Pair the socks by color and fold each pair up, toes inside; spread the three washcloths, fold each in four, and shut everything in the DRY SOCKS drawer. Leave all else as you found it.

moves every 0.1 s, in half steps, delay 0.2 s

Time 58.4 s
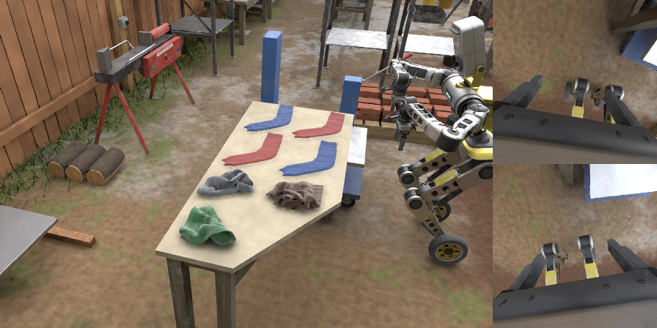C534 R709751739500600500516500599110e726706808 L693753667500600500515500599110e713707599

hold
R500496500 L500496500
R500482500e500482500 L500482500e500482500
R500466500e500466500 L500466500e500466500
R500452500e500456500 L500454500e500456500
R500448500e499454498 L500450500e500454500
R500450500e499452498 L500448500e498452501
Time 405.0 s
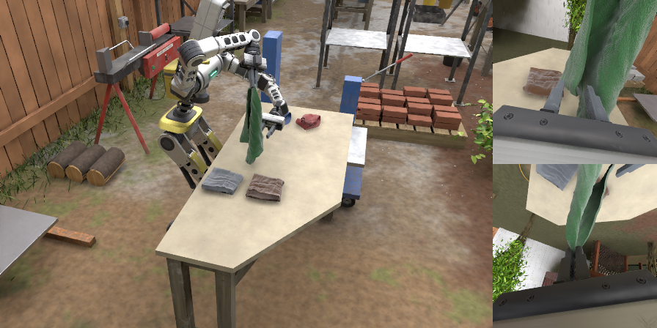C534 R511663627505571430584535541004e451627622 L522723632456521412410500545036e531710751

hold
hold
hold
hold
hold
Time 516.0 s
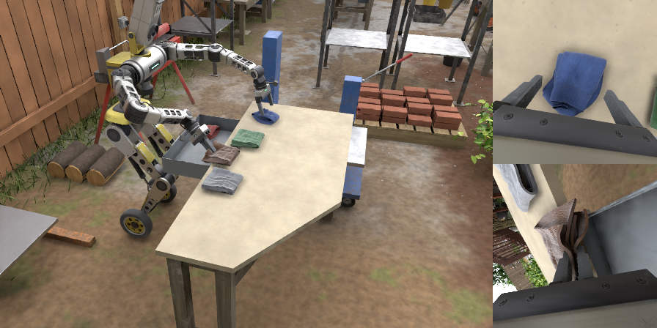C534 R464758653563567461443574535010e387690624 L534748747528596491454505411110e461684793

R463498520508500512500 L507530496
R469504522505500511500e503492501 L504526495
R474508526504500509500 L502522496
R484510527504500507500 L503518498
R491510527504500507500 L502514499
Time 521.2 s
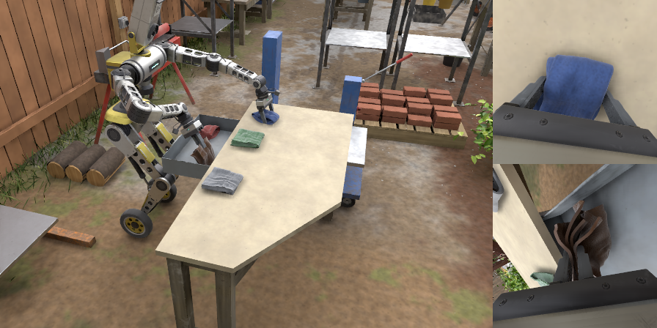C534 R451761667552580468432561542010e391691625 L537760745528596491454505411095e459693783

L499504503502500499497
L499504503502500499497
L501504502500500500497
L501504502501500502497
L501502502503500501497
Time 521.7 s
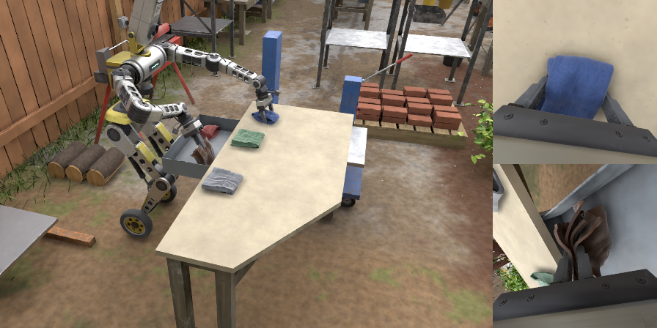C534 R451761667552580468432561542010e391691625 L537760745528596491454505411088e459693783

L499502503502500499497
L499502503502500499497
L501502502502500499497
L501502502500500500497
L501502502500500500497
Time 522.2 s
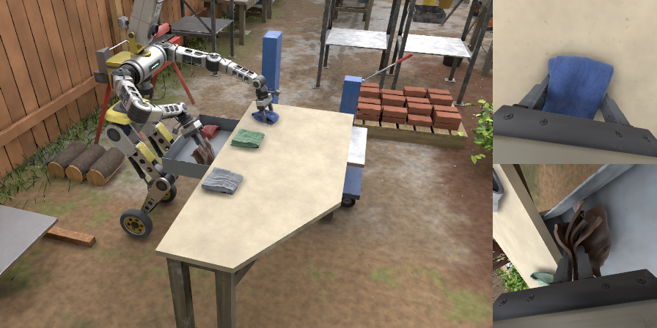C534 R451761667552580468432561541010e391691625 L537760745528596491454505411081e459693783

L501502502500500500497
L500502500502500499497
L500502500502500499497
L500502500500500500497
L500502500500500500497
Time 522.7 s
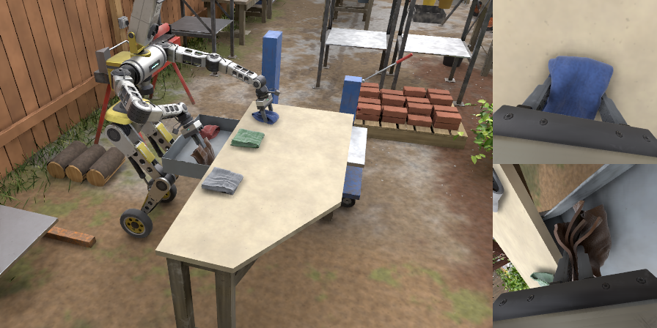C534 R451761667552580468432561542010e391691625 L537760745528596491454505411074e459693783

L501502502501500502497
L501502502501500502497
L500502500500500500497
L500502500502500499497
L500502500502500499497
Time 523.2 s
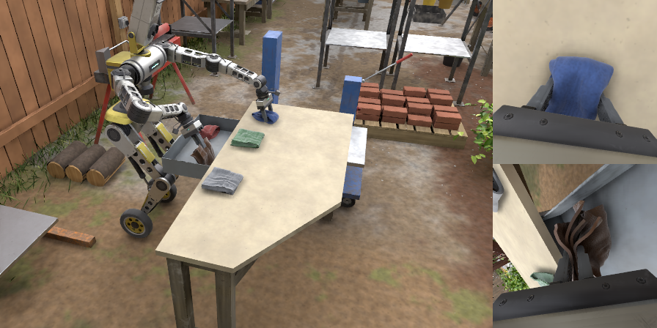C534 R451761667552580468432561542010e391691625 L537760745527596492454505411067e459693782

L500502500500500500497
L500502500500500500497
L500502500500500500497
L500502500500500500497
L500502500500500500497
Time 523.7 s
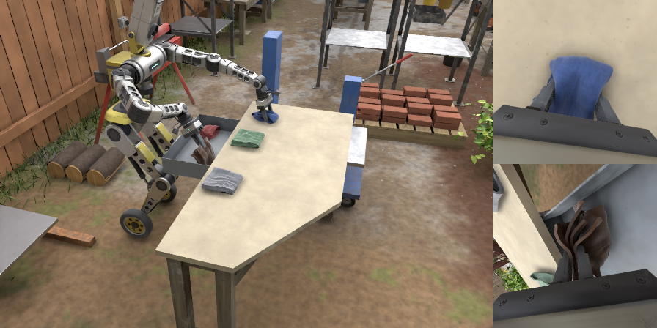C534 R451761667552580468432561542010e391691625 L537760745528596492454505411060e459693782

L500502500500500500497
L500502500500500500497
L500502500500500500497
L500502500502500499497
L500502500502500499497
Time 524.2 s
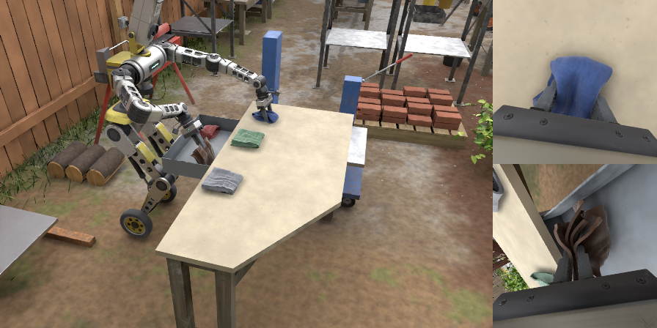C534 R451761667552580468432561542010e391691625 L537760745528596491454505411053e459693782

L500502500500500500497
L501502502500500500497
L501502502500500500497
L500502500500500500497
L500502500500500500497
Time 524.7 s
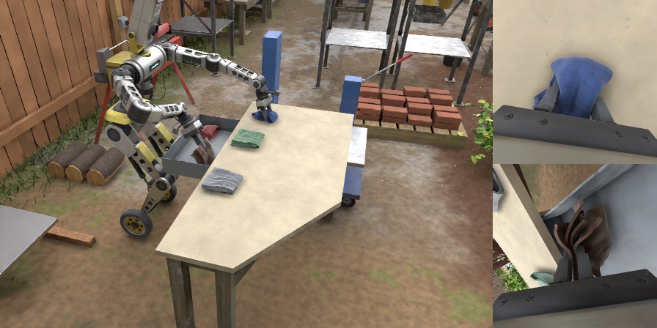C534 R451761667552580468432561542010e391691625 L537760745528596492454506411046e459693783

L500502500500500500497
L500502500500500500497
L500502500500500500497
L500502500500500500497
L500502500500500500497
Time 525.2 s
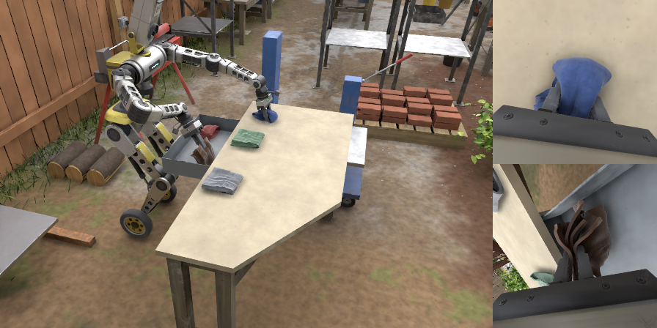C534 R451761667552580468432561542010e391691625 L537760745528596492454506411039e459693783

L500502500500500500497
L500500500500500500497
L500500500500500500497
L500502500500500500497
L500502500500500500497
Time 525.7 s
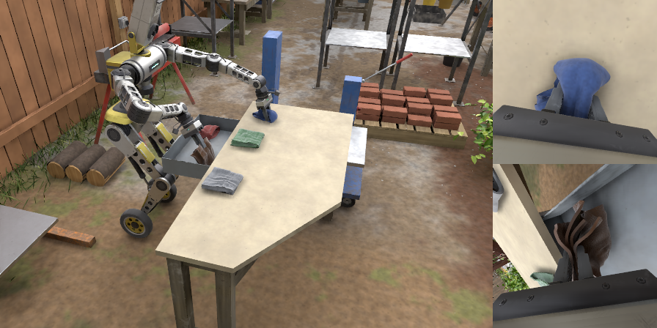C534 R451761667552580468432561542010e391691625 L537760745528596492454506411033e459693783

L500502500500500500497
L500502500500500500497
L500502500500500500497
L500502500500500500497
hold
